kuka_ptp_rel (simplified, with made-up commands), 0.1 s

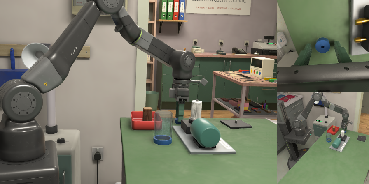R joints -14 48 68 0 63 -150, 645 84 25, 0 0 -100, -27 -96 0, 52. Torso joints 412. Camera 136 -1023 352, 29 94 -19, 96 -28 3

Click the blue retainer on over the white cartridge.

PTP_REL {A1 0.01, A2 0.08, A3 0.08, A4 0.00, A5 -0.16, A6 -0.01}
